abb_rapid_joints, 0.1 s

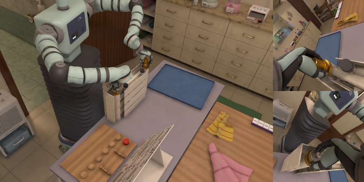R joints 74 62 -78 89 158 -97 -68, 417 -209 1104, 0 0 -100, -67 74 0, 39, tips 13 14 105, 20 65 105, 5 66 105. L joints 91 35 -91 97 98 -112 161, 494 81 1102, 1 0 -100, -77 -64 0, 35, tips 13 -14 105, 20 -61 106, 6 -62 107. Torso joints 407. Base. Camera 821 -1034 1968, -23 68 -69, 93 36 4
T_ROB_R: MoveAbsJ [73.7,61.6,-77.7,88.7,157.7,-97.3,-67.9], vmax, fine, tool0;
T_ROB_R: g_MoveTo 38.7;
T_ROB_R: Set_thumb [12.9,14.4,104.6];
T_ROB_R: Set_index [20.2,65.4,105.5];
T_ROB_R: Set_middle [5.5,65.8,104.9];
T_ROB_L: MoveAbsJ [91.0,34.6,-91.4,97.3,97.8,-111.8,161.0], vmax, fine, tool0;
T_ROB_L: g_MoveTo 34.9;
T_ROB_L: Set_thumb [13.4,-14.1,105.3];
T_ROB_L: Set_index [20.0,-61.0,105.8];
T_ROB_L: Set_middle [6.0,-62.2,106.5];
Set_torso [406.8];
Set_base [0.0,0.0,0.0];

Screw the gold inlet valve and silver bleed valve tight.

T_ROB_R: MoveAbsJ [71.5,65.9,-76.5,93.6,152.8,-85.7,-61.3], vmax, fine, tool0;
T_ROB_R: g_MoveTo 20.7;
T_ROB_R: Set_thumb [12.9,21.4,103.6];
T_ROB_R: Set_index [19.2,61.4,105.5];
T_ROB_R: Set_middle [5.5,61.8,104.9];
T_ROB_L: MoveAbsJ [87.4,38.7,-88.2,102.5,88.0,-105.7,146.0], vmax, fine, tool0;
T_ROB_L: g_MoveTo 20.6;
T_ROB_L: Set_thumb [12.4,-17.1,104.3];
T_ROB_L: Set_index [19.9,-59.5,105.6];
T_ROB_L: Set_middle [5.0,-57.2,104.5];
